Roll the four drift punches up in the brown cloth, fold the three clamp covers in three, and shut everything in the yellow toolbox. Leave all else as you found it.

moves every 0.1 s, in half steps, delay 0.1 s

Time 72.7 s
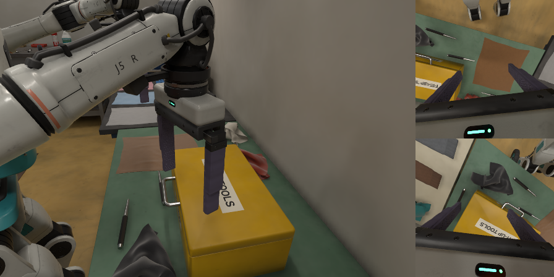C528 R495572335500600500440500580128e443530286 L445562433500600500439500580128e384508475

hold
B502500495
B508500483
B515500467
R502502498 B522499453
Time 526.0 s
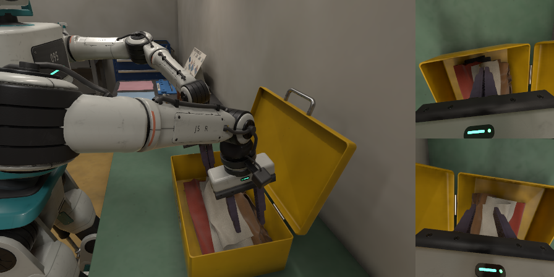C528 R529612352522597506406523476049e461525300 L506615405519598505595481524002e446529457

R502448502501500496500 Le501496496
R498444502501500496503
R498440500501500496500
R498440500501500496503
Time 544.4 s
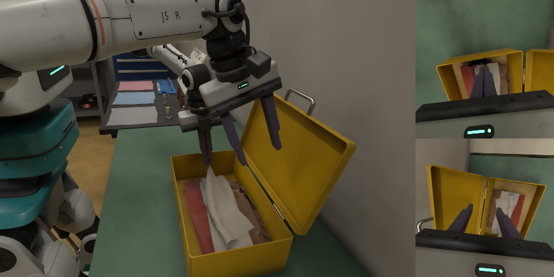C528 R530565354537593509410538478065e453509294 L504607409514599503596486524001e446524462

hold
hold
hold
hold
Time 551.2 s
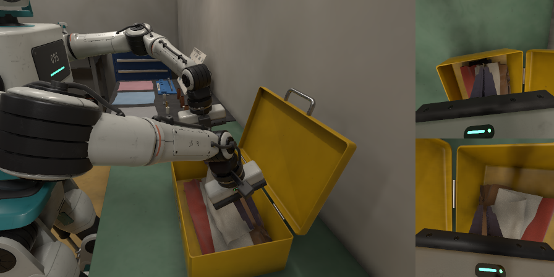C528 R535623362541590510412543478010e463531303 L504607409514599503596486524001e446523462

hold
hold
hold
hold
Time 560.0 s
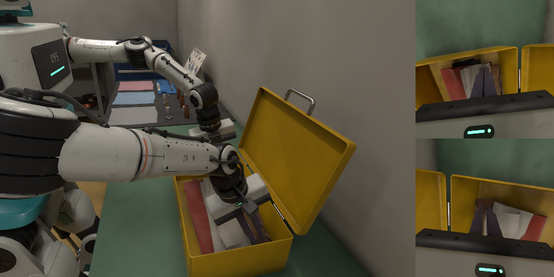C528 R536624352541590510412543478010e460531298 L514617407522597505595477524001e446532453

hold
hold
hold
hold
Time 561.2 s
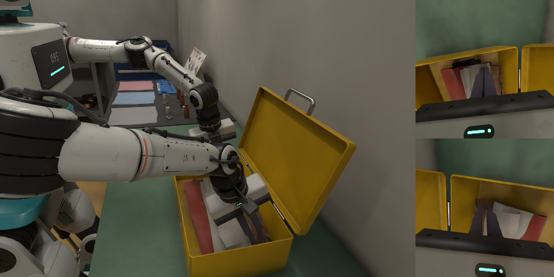C528 R536624352541590510412543478010e460531298 L514617407522597505595477524001e446532453

hold
hold
hold
hold
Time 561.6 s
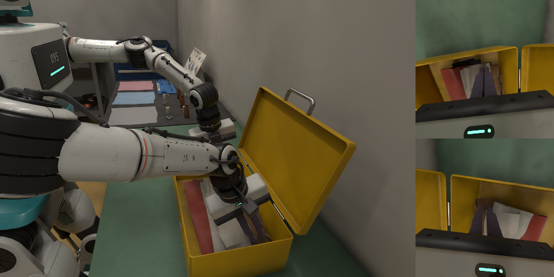C528 R536624352541590510412543478010e460531298 L514617407522597505595477524001e446532453

hold
hold
hold
hold
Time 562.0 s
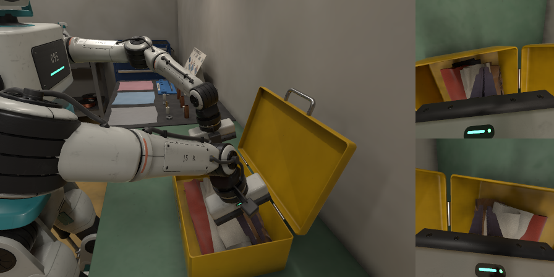C528 R536624352541590510412543478010e460531298 L514617407522597505594477524001e446532453

hold
hold
hold
hold
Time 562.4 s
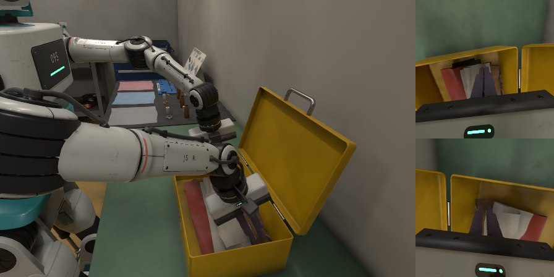C528 R536624352541590510412543478010e460531298 L514617407522597505595477524001e446532453

hold
hold
hold
hold
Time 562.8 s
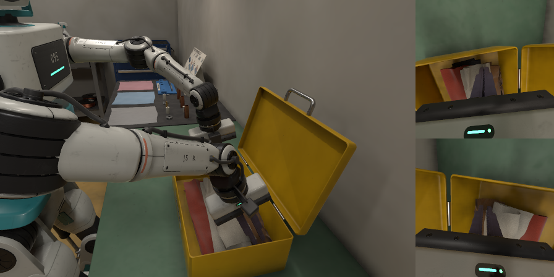C528 R536624352541590510412543478010e460531298 L514617407522597505594477524001e446532453

hold
hold
hold
hold
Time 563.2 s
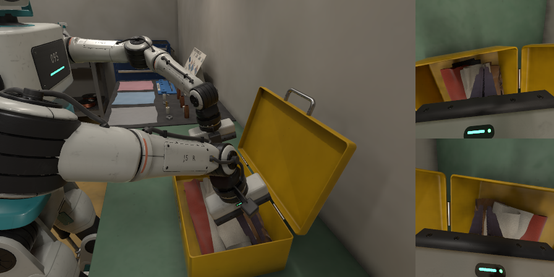C528 R536624352541590510412543478010e460531298 L514617407522597505595477524001e446532453

L499500504
L499502506
L498502510
L496502512
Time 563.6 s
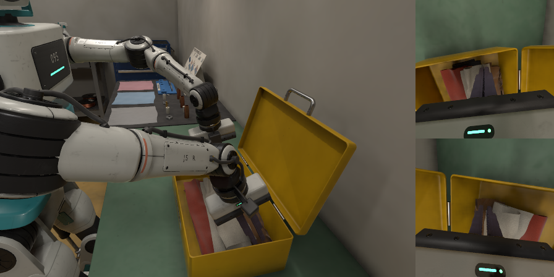C528 R536624352541590510412543478010e460531298 L514617408522597505595477524001e446532454

L498502510
L499502508500500500510
L501502504500500500508
L506500503500500500518
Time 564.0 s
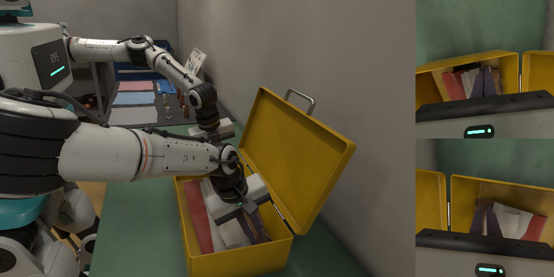C528 R536624352541590510412543478010e460531298 L514618410522597505595477524001e447532456

L506500501
L508500501500500500516
L510500502
L510500502500500498519
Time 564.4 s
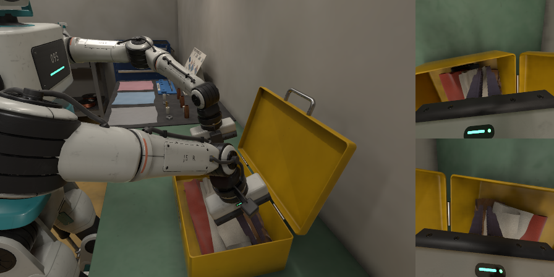C528 R536624352541590510412543478010e460531298 L516618411522597505594477524011e447532456

L508498501
L506498501500500498500
L504500501500500498500
hold
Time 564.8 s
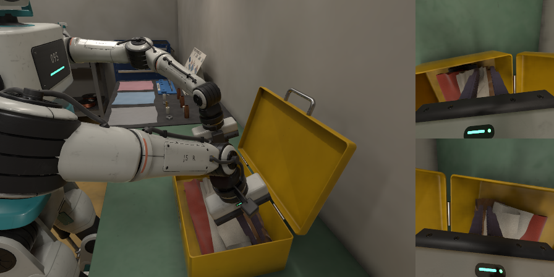C528 R536624352541590510412543478010e460531298 L517617411523597506594476524030e447533455

hold
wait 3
R500498500 L500496500
R500494500 L500492500
R498486500 L498486500
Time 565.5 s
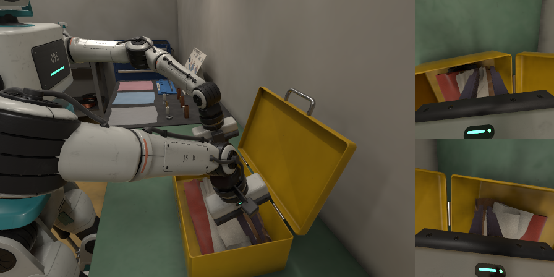C528 R536624352541590510412543478010e460531298 L517617411524597506594476524030e446533455

R496480499 L498482500500500500504
R498474502 L498476500
R498468502500500500503 L498470500500500500508e500474500
R494462501 L498466500e500476502
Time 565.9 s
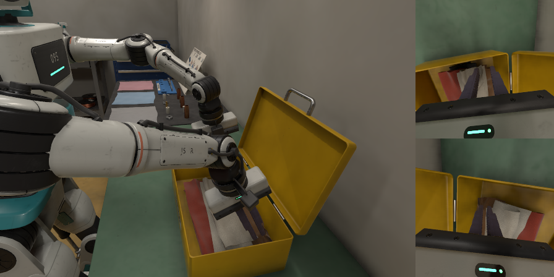C528 R535619352541590510412543478010e459529296 L517612411524597506594476524035e446530456

R494458499500500500506 L496464499500500500506e499480506
R492450501 L492460499e499474506
R491442503500500498507 L490456498500500500507
R490436502501500496500 L486452498
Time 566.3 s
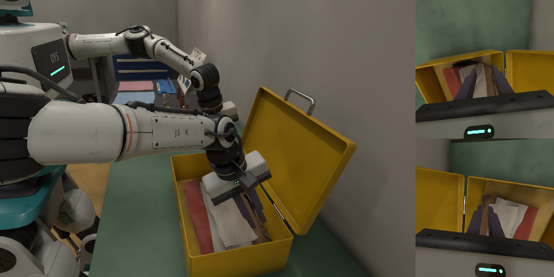C528 R534609352542590510412543478020e457525294 L516604411524597506594475523051e446524457

R491432503501500496500 L484450498500500500507
R493432505503500494500e484474487 L486452498
R495434507503500494505 L484454498500500502507
R496434510501500494500 L484456498
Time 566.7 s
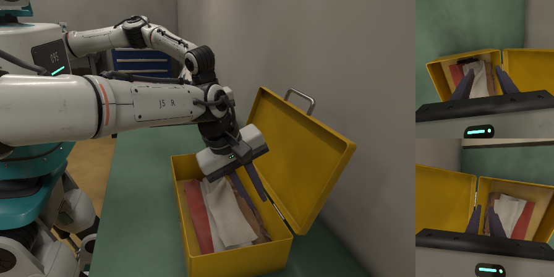C528 R532594353546588512414547479025e453520290 L512593410524597506594475524065e445518460

R500432512501500494500 L482458499500500500508e493466505
R502430514501500492500 L480458499
R501432516502500490504 L480458499500500500507
R503436519504500490500 L480464499
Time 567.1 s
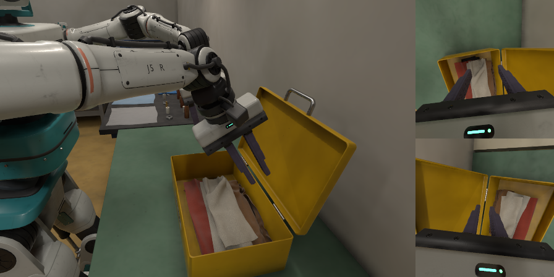C528 R532578356551585513417552479029e451515289 L508583410524597505594475523080e443511462

R505442517504500490500 L482468499502500502504
R504454515501500492500e495480503 L486476500
R502470510501500494500 L488484498
R503484507 L494492499
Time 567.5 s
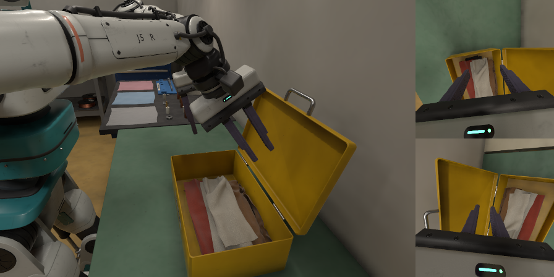C528 R532567359556581514421558480029e450512290 L505577410524597506594476523084e442507464

hold
hold
hold
R501486506500500498500 L492498511
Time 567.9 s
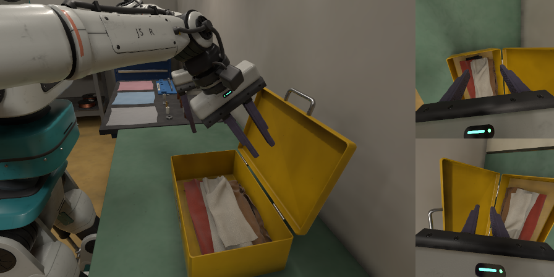C528 R533565360557581514421559481029e449511290 L504576409523597506594476523084e441506464

R504470513501500494500 L484496522500500500504
R507456523501500492500 L477492533
R510446528502500490500 L470490540500502502508
R513438530504500490500 L464488549499502504500e479480557
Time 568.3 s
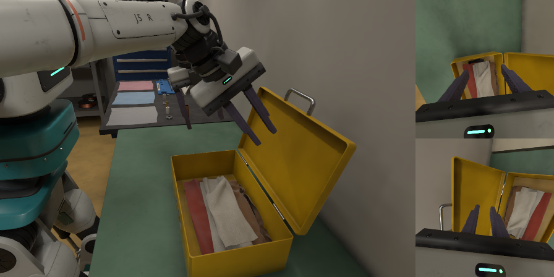C528 R534558364561578515424562481029e450509291 L500575415524597506594476523092e440504470

R513436532504500490500 L459490552499502504504e474480561
R513442532502500490500 L455492554499502504500e472486560
R516452529502500490500 L455494554499502504505e471490558
R516462527503500492500 L457496552501502504500
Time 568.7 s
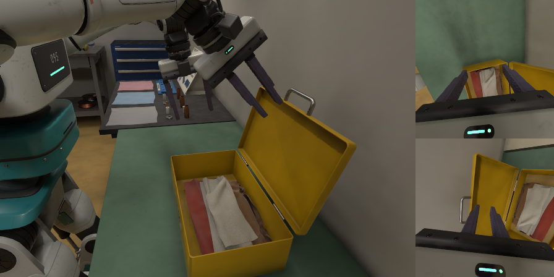C528 R537545371566573516429568482029e452504296 L491573427522597505595478522101e434501483

R516472525503500494497 L456498552501504504506
R517480523501500494497 L454500551
R517484521501500494497 L456500552502504502506
R517486519501500496500e505486519 L454500549501504504500
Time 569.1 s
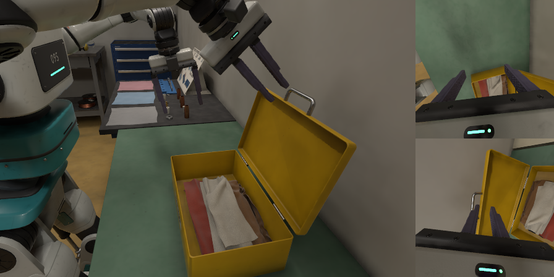C528 R540539376569570517432572483029e454502301 L481572438520598504596479519113e427500496

R517488519501500496500 L452500549501506504506
R517490519501500496500 L452500551501506504500
R518492517501500496500 L452500549501506504506e454502546
R518494513 L455500544502506502500e455502540
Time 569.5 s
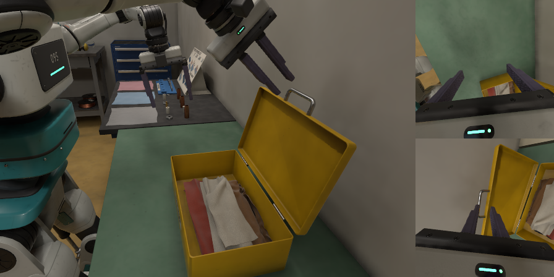C528 R544536380571568518434573484026e455499305 L470572450519598504597481515125e418501508

R515496510 L460500538502506502503e460506534
R513496508 L469500530
R509498505 L479500521500502502500
R506500503 L488502510
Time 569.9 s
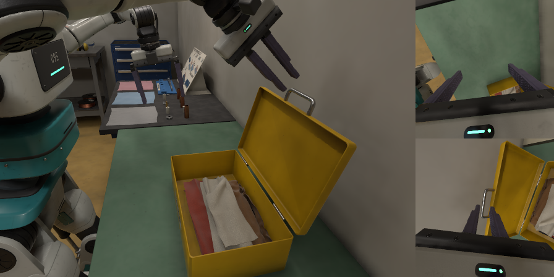C528 R548535383572567518435574484026e457499309 L462572457518598504598482511128e409502516

hold
L500500500
hold
hold
R504504501
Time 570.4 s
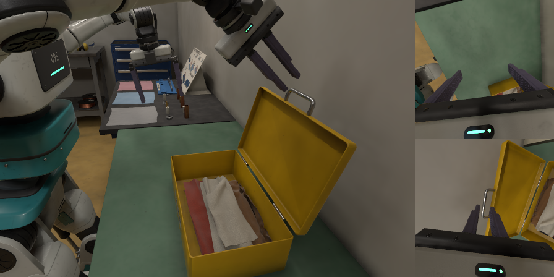C528 R548535383572567518435574484026e457499309 L461572458517598504598482510128e407503518

R508508501500500500497
R514512504
R517514505
R519518505
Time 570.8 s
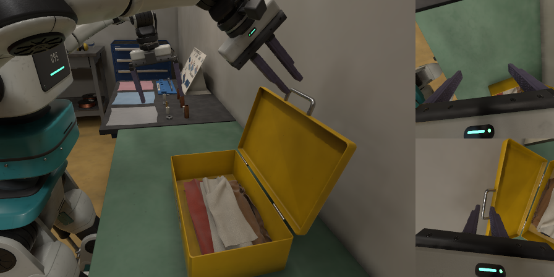C528 R550537383572567518435574484026e458500310 L461572458517598504598482510128e407503518

R521520505500500498493
R523520506
R521520505
R519520505
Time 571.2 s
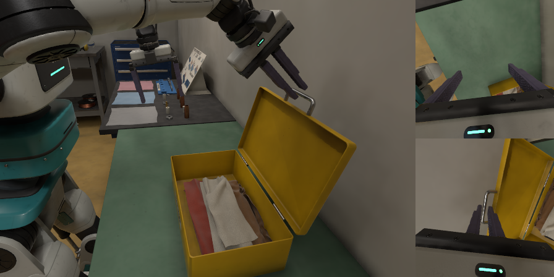C528 R555542384572567518435574484017e460503313 L461572458517598504598482510128e407503518

R517516505500500500496
R514512504
R510510502
hold
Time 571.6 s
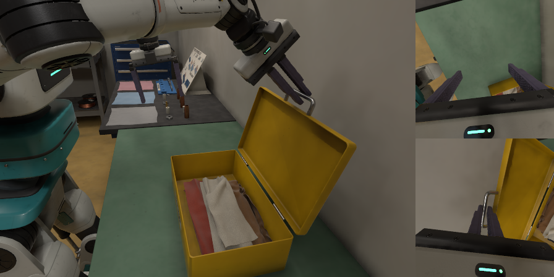C528 R559545385572567518435574484013e462505315 L461572458517598504598482510128e407503518

hold
hold
R492498499
R484496498
R475494494
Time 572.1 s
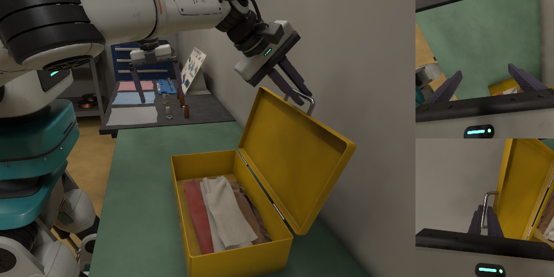C528 R559545385572567518435574484013e462505315 L461573458517598504598482510128e407503518

R467492493
R461492490e484486475
R457494489499498504500e482486473
R455498489e484492475
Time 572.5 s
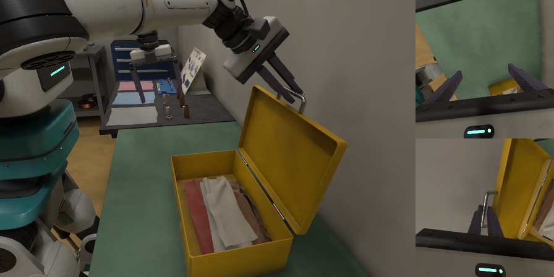C528 R552543384573567518435575484013e459503310 L461572458517598504598482510128e407503518

R457500489499500504500e484494475
R457502487
R455504487499500504500
R455506487499500506500
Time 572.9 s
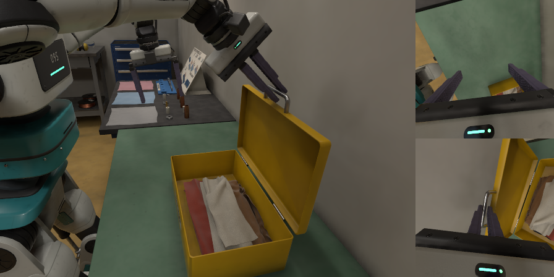C528 R542543381571568518434573483013e456501304 L461572458517598504598482510128e407503518

R457504489499500506500
R457506489497500506500
R457508489497500508500
R455510489498500510500
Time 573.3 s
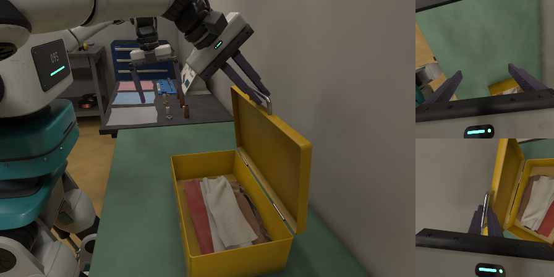C528 R532544378569571517431571483013e453501299 L461573458517598504598482510128e407503518

R455510489498500510500e486494486
R457512489496500510500e487492490
R457516489496500510500e489496490
R457518489498500512500
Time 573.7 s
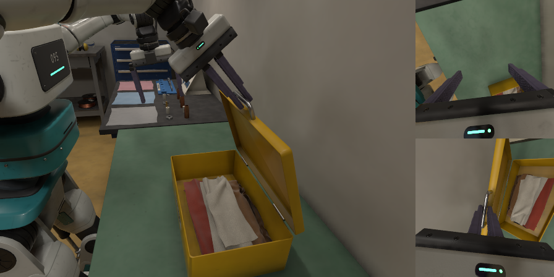C528 R522546376563576516427565481013e450501296 L461572458517598504598482510128e407503518

R457520489498500512500
R459522490496500512500
R459522490496500514500
R461524492496500514500
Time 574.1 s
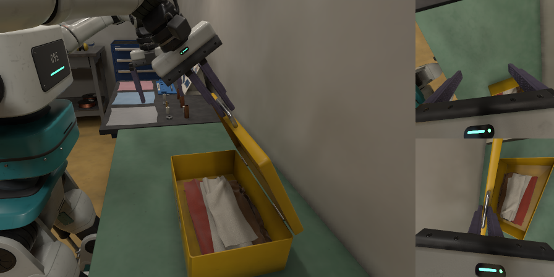C528 R512551373557581514421559480013e448501293 L461572458517598504598482510128e407503518

R461526492496500514500
R461528490498500516500
R463530490498500516500
R463532490496500516500e498500498
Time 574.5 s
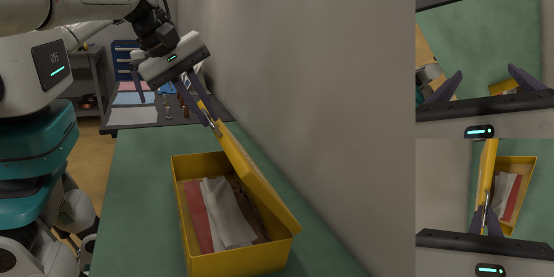C528 R503556371548587512416549479013e447503292 L461572458517598504598482510128e407503518

R463532490496500516500e498498500
R467532493496500516500
R467536491496500516500
R469538493496500514500
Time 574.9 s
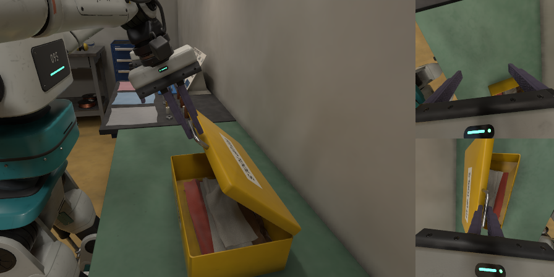C528 R495564369537592510410538478013e447503291 L461572458517598504598482510128e407503518

R471536493496500514500
R475534494498500514500
R479530495498500512500
R484522496499500508500
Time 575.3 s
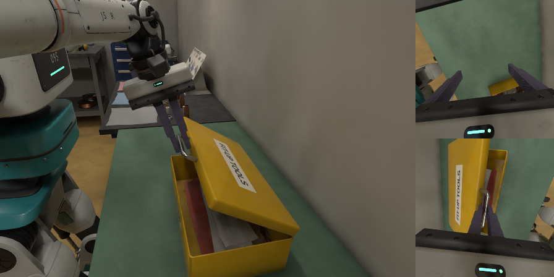C528 R488572368527596507407528477013e448506291 L461572458517598504598482510128e407503518

R490516496499500504500
R496508499500500502500
R500502500
hold
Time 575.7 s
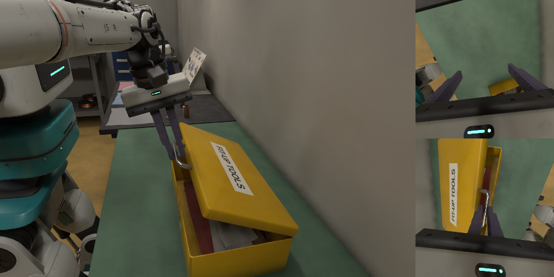C528 R486576367523597506406524476013e449507291 L461572458517598504598482510128e407503518

hold
R500500500500500500487
hold
hold
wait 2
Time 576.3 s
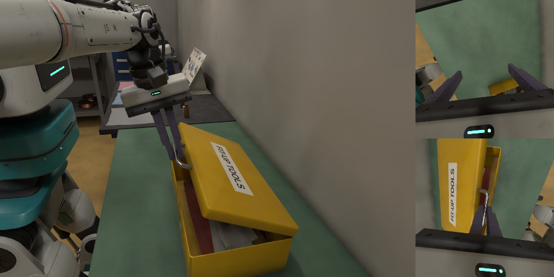C528 R485576367522597506406523476010e449507291 L461572458517598504598482510128e407503518

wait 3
R500504500500502500500
R496510499500502502500
R492518499499502504500
R490524498499502506500
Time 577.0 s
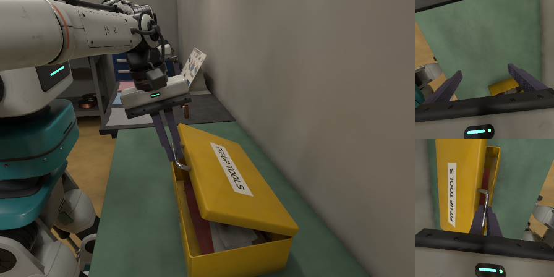C528 R485577367522598505406522476010e449507291 L461572458517598504598482510128e407503518

R488528498499502506500e502504498
R486532496499502506500e502504500
R486532498499502508500
R488532498498502510500
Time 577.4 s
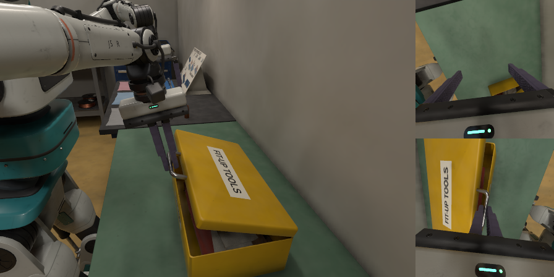C528 R482584366518598504405518475010e450509291 L461572458517598504598482510128e407503518

R488530498499502508500
R490530498501502506500
R490530498501502506500
R492528499499502506500
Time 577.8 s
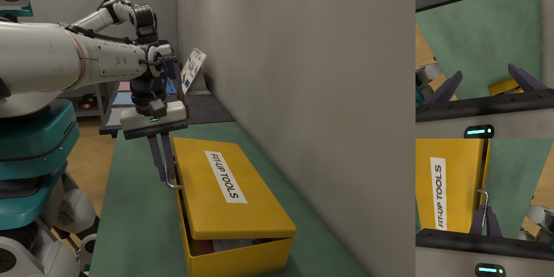C528 R480591365512599503404512475010e452511292 L461572458517598504598482510128e407503518

R492526499499502506500
R494522499
R494520499501502504500
R494520499
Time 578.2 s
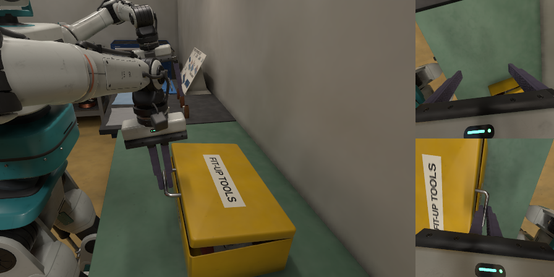C528 R478597365509600502404510475010e453514293 L461572458517598504598482510128e407503518

R496518499
R496514499500502502500
R496510499
R496506499e501496504
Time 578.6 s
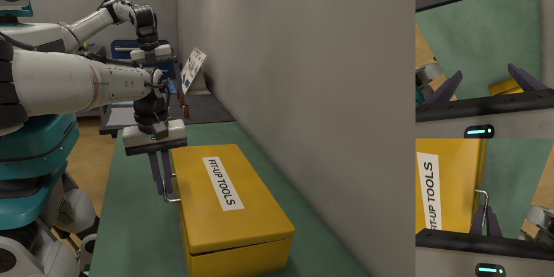C528 R478601365508600502404508475010e454516293 L461573458517598504598482510128e407503518

hold
hold
R498498500
R498500500500502502500
R498502500
